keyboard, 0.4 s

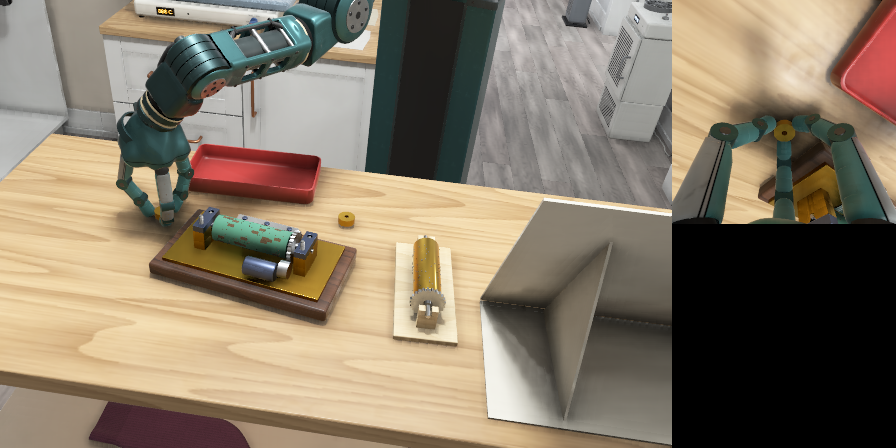R -226 559 780, 0 100 0, 99 0 -11, 24, tips 0 -20 153, 18 10 153, -17 10 152. Base. Camera 576, 4 59 81, 100 -6 0

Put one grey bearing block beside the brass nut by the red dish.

> d12 r41 s7 q2 z24 thumb 0 -14 0 index 13 7 0 middle -14 8 0
